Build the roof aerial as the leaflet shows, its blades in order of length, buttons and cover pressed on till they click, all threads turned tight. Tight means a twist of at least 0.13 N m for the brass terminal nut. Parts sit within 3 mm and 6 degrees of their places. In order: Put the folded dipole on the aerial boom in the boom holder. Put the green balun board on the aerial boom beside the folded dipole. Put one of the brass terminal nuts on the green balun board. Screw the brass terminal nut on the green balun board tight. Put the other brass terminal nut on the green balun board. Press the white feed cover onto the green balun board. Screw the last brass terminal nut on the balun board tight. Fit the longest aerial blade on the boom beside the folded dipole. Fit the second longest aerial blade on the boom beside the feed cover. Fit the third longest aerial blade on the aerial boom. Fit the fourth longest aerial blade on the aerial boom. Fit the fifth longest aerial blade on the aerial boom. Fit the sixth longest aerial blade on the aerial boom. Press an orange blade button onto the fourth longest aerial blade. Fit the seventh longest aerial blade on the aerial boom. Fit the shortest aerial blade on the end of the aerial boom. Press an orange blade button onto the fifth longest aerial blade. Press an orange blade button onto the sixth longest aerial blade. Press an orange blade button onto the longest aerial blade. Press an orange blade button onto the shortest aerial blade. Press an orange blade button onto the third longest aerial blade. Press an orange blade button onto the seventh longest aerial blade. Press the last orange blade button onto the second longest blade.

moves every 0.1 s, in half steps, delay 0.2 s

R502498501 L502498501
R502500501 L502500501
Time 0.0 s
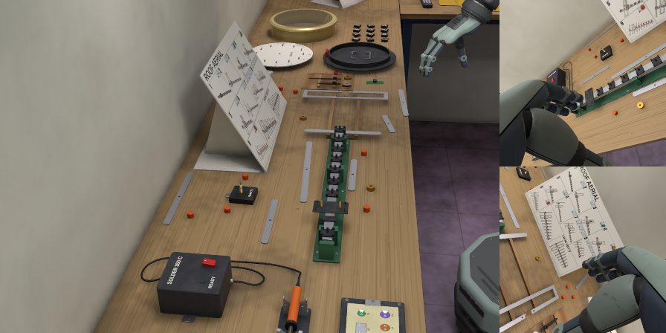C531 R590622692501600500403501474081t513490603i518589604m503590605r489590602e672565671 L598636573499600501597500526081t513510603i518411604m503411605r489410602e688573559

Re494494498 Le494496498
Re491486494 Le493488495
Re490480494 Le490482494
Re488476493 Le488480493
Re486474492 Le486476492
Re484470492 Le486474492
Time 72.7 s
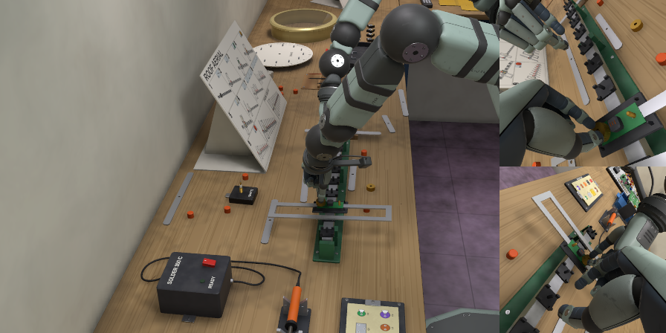C531 R539683564500600500479500402014t512521604i512558605m505537562r491534555e579582616 L527693536499600495498495400000t513470605i513453605m505463562r492466555e557587486

L505508498498620499500
L504508495498620499500i499497501
L504506495500612500500
L504498495500572500500
L504490495498520499500i499497501
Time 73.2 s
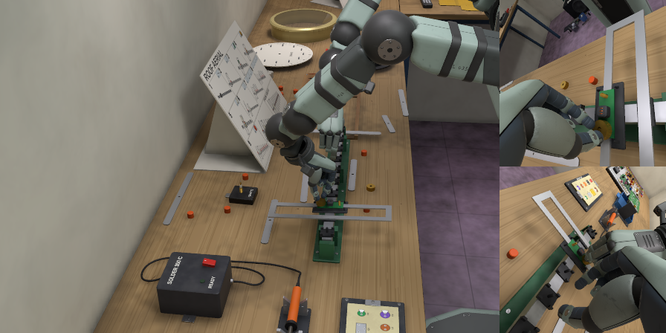C531 R539683564500600500479500402014t512521604i512558605m505537562r491534555e579582616 L527693537494600498410494456000t513470604i513452605m505463562r492466555e553595506

L502490494500458500500i499497501
L501494496500410500500i500500501
L501496498500388500500i500501500e502474408
L500496500500384500500
L500498500501384503500
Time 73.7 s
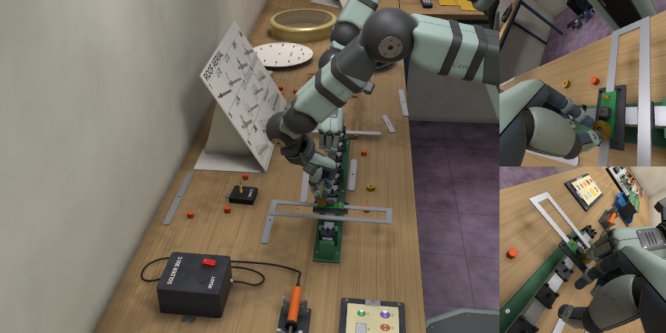C531 R539683564501600500479500402014t512521604i512558605m505537562r491534555e579582616 L527692536496600496424494435001t513470604i513450606m505463562r492466555e554594505

L500498500501384503500
L500498500500382500500
L500498500500384500500
L500498500499382502500
L500500500499392502500e501490513
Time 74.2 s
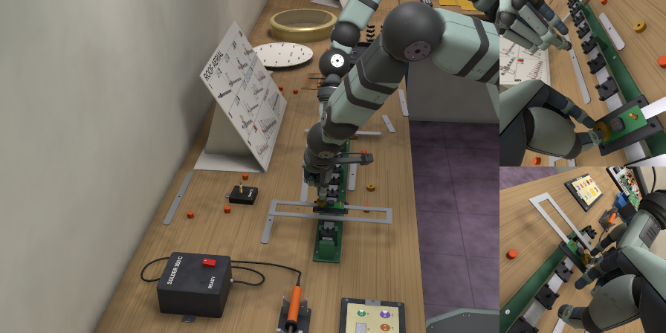C531 R539683564501600500479500402014t512521604i512558605m505537562r491534555e579582616 L527692536502600495524495403000t513470604i513451606m505463562r492466555e558585485

L500506500501434503500
L502514501501484503500
L502512501500544500500
L504508500499592497500
L504508500498614499500t500501500
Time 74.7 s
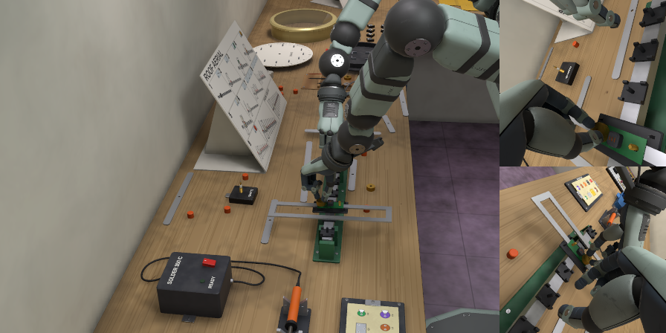C531 R539683564501600500479500402014t512521604i512558605m505537562r491534555e579582616 L527693536502600497572496431000t512469604i513452605m505463562r492466555e558584485

L504508500498620499500
L504508500498620499500
L505508498500622500500
L506508496501620498500
L506508496498620499500
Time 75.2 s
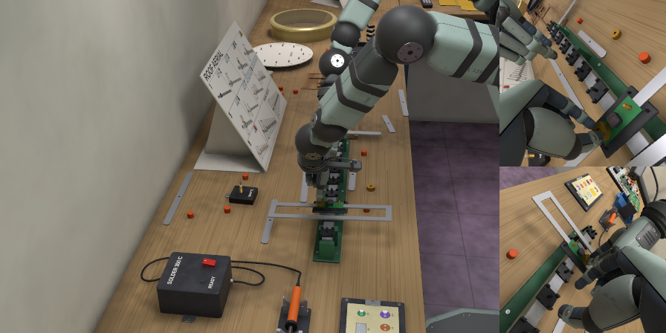C531 R539683564501600500479500402014t512521604i512558605m505537562r491534555e579582616 L527693537497600495476495403000t512470604i514453605m505463562r492466555e556588489

L506508496498622499500
L506506496498612499500i499497501
L504498495498572499500
L504492495500520500500
L502492494500458500500
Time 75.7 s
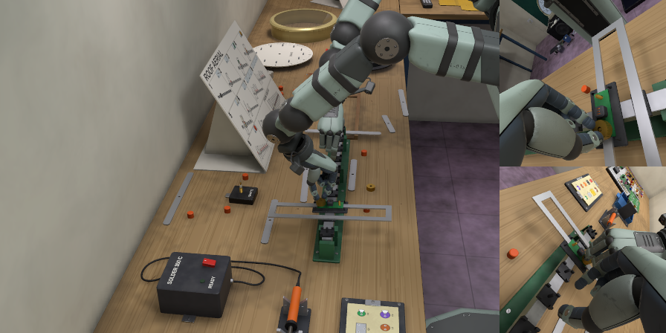C531 R539683564500600500479500402014t512521604i512558605m505537562r491534555e579582616 L528693537494600499405494471000t512470604i513453605m505463562r492466555e553597510

L501494496500410500500i500499500
L501494498500388500500i500501499
L500496500499386502500e508470413
L500498500499382502500i500501500
L500498500502384501500
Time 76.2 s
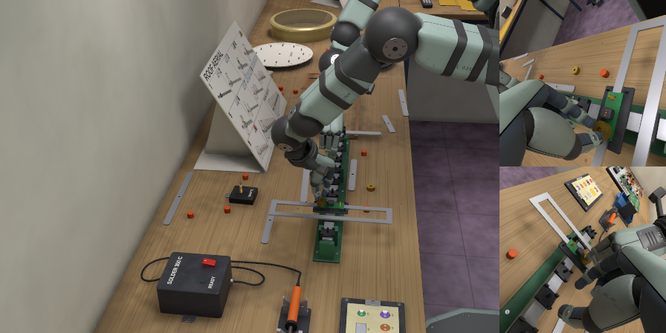C531 R539683564501600500479500402014t512521604i512558605m505537562r491534555e579582616 L527692536497600496440494420001t512470604i513451605m505463562r492466555e554592500

L500498500502384501500
L500498500499384502500
L500498500499384502500
L500498500499390502500
L500498500499432502500
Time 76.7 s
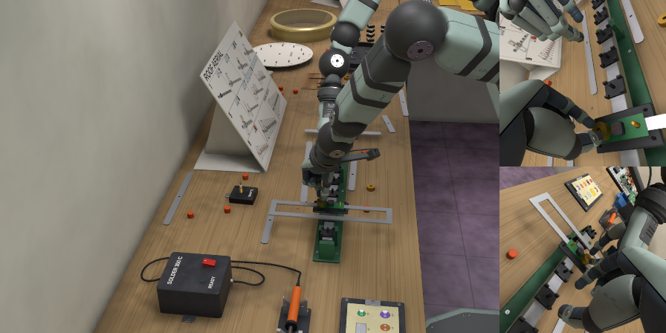C531 R539683564501600500479500402014t512521604i512558605m505537562r491534555e579582616 L527692536502600495544495410000t512470604i513451606m505463562r492466555e558584484

L499496502
hold
hold
hold
hold
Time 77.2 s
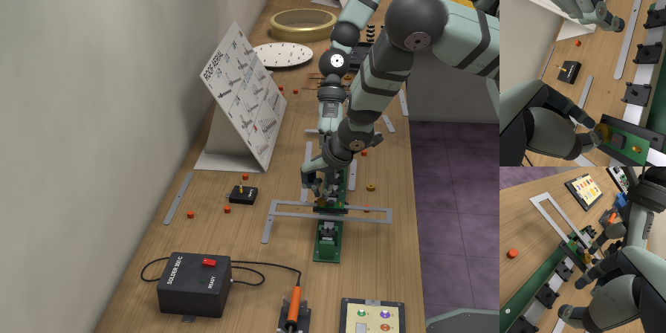C531 R539683564501600500479500402014t512521604i512558605m505537562r491534555e579582616 L527691536503600496576495435000t512470604i513451606m505463562r492466555e559582487

L504508501
L504516501500508500500
L502514501500548500500
L504508500501592498500
L507508498501614498500
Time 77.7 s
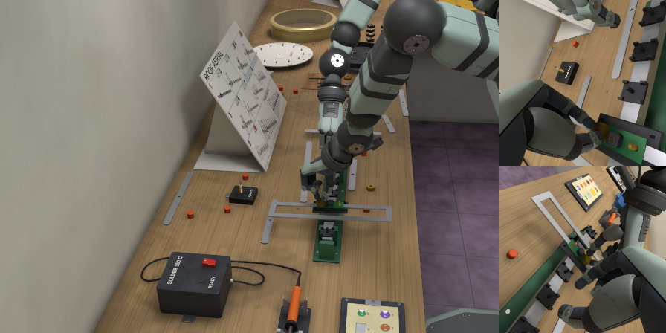C531 R539683564500600500479500402014t512521604i512558605m505537562r491534555e579582616 L527693536503600496572495430000t512470604i513452605m505463562r492466555e558583487

L505508498498618499500t500499500i500498500
L505508498498618499500
L507508498498618499500
L507508498498618499500
L505508498498618499500
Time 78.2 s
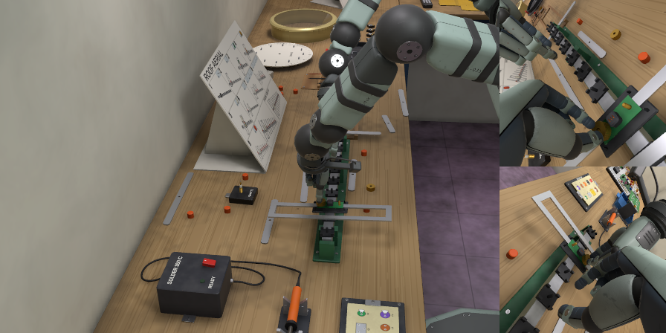C531 R539683564501600500479500402014t512521604i512558605m505537562r491534555e578582616 L527693536498600495476495403000t512470604i514452605m505463562r492466555e556588490

L506508496498618499500i499497501
L506506496498612499500
L506498496498570499500
L503492497500518500500i499497501
L503492497500456500500
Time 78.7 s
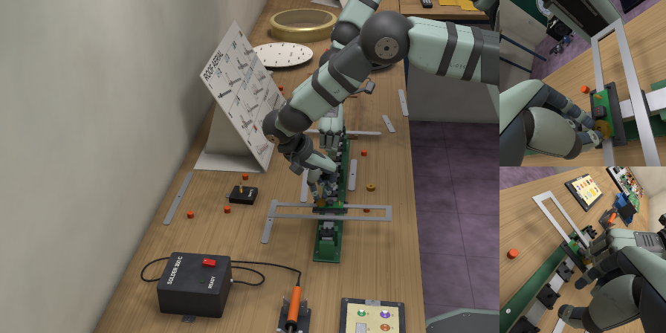C531 R539683564500600500479500402014t512521604i512558605m505537562r491534555e578582616 L527693537494600499406494465000t512470604i513452605m505463562r492466555e553597510

L503494497500408500500i500501500
L501496498500388500500e503472411
L500496500500386500500
L500496500499384502500
L500498500499384502500
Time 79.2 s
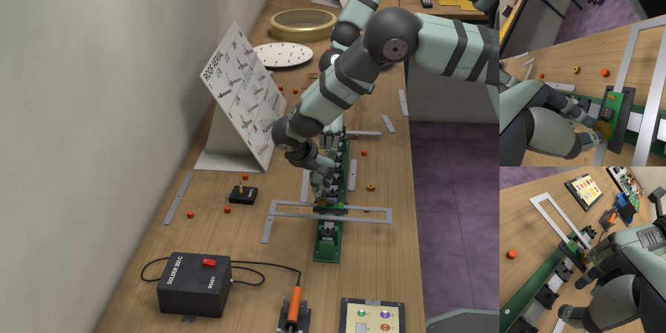C531 R539683564500600500479500402014t512521604i512558605m505537562r491534555e579582616 L527692536497600496440495420000t512470604i513451606m505463562r492466555e554592500

L502498501500384500500
L500498500500384500500e515484463
L500498500499384502500
L500500500499392502500
L500506500501432503500
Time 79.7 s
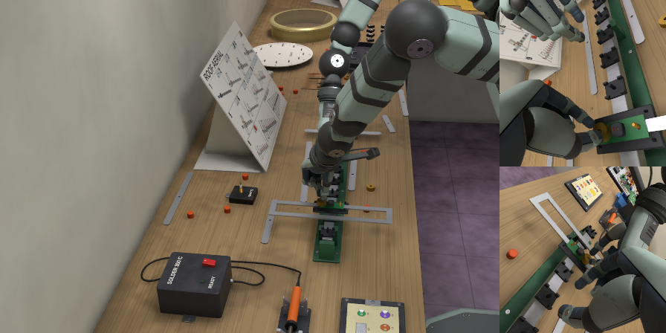C531 R539683564501600500479500402014t512521604i512558605m505537562r491534555e579582616 L527692536502600495534494406000t512470604i513451605m505463562r492466555e559584484

L502514501501484503500
L502512501500544500500
L503508499498592499500
L504508500498616499500
L504508500500622500500
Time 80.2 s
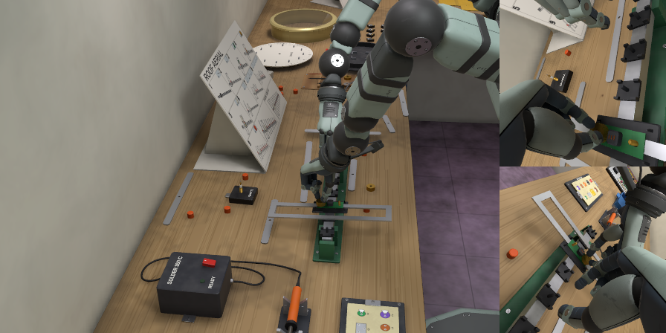C531 R539683564500600500479500402014t512521604i512558605m505537562r491534555e579582616 L527693536503600496560495420000t512470604i513452605m505463562r492466555e558584485

L504508500500622500500
L505508498498620499500
L505508498498622499500i499497501
L503508497498620499500
L504508495500620500500
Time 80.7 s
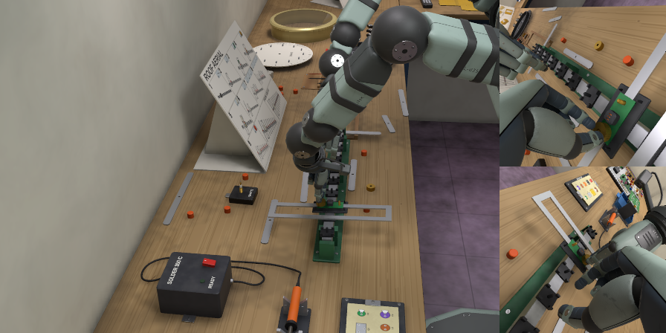C531 R539683564500600500479500402014t512521604i512558605m505537562r491534555e579582616 L527693537497600496455495411000t513470605i514453605m505463562r492466555e555590493

L504506495500612500500i499496501
L504500495498572499500
L503492497498520499500i499496501
L503492497500458500500
L501494496501410503500i500499500
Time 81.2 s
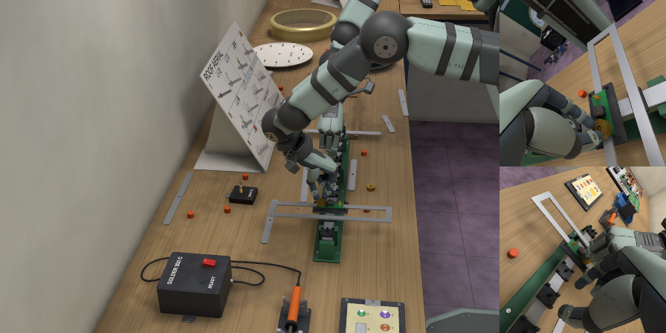C531 R539683564501600500479500402014t512521604i512558605m505537562r491534555e579582616 L528693537494600499404494474000t512470604i513452605m505463562r492466555e554597512

L501496496499388502500i500501500e503468411
L501496498500384500500i500502500
L500496500502384501500
L500498500502384501500
L499498502500384500500
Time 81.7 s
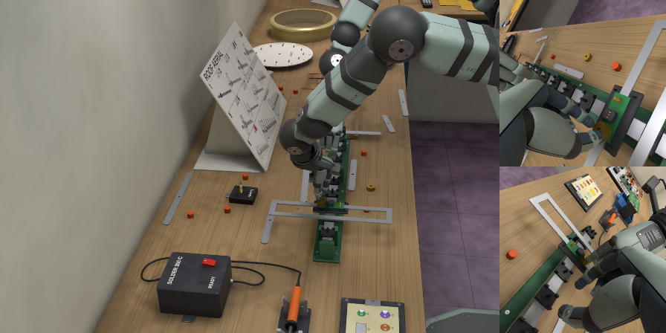C531 R539683564501600500479500402014t512521604i512558605m505537562r491534555e579582616 L527692536497600495449494414000t512470604i513450606m505463562r492466555e555590495

L500498500499384502500
L500498500499382502500
L500500500499390502500
L500506500501432503500
L502514501501484503500
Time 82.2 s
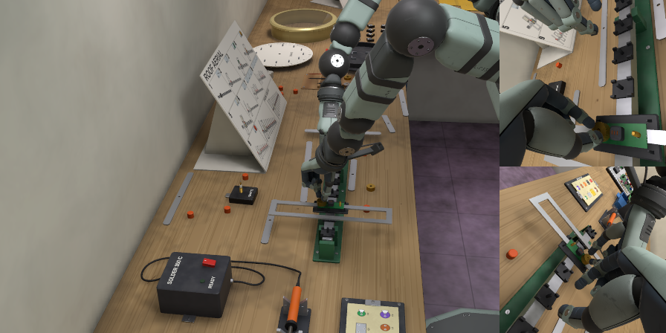C531 R539683564501600500479500402014t512521604i512558605m505537562r491534555e579582616 L528692536503600496562495422000t512470604i513451606m505463562r492466555e559583484

L502512501500544500500
L503508499499594497500
L504508500499616497500i500499500
L504508500498620499500
L504508500498622499500
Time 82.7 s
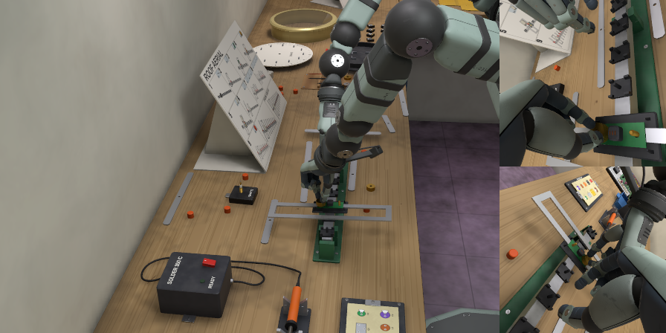C531 R539683564500600500479500402014t512521604i512558605m505537562r491534555e579582616 L527693536501600496541495409000t512470604i513452606m505463562r492466555e558584485

L505508498500620500500i500498500
L505508498500620500500
L506508496498620499500
L504508495498620499500
L504506495500612500500
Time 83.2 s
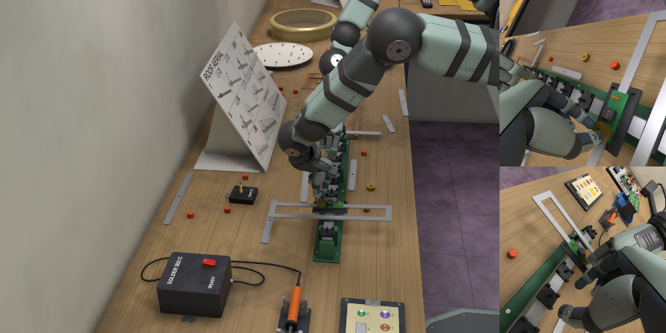C531 R539683564500600500479500402014t512521604i512558605m505537562r491534555e579582616 L527693537496600496437494422000t513470605i514453604m505463562r492466555e554591497

L504498495500574500500
L504490495498520499500
L501490496500458500500i499498501
L501494496500410500500i500499501
L501496498500388500500i500501500e503470411
